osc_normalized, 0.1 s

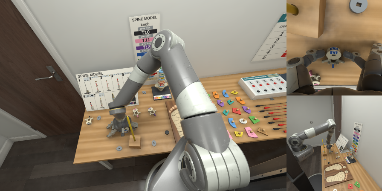R 516 -17 12, 1 1 -100, 70 71 2, 52, tips 0 -39 161, 30 119 162, 0 36 163, -30 125 157. Base. Camera 122 156 858, 46 -44 -77, -76 -64 -8

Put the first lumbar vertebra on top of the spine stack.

[0.000, -0.003, -0.008, 0.000, 0.000, 0.000, 0.46, 0.000, 0.056, -0.018, 0.000, 0.000, 0.000, 0.000, -0.052, -0.019, 0.000, 0.000, 0.000, 0.000, 0.000, 0.000]
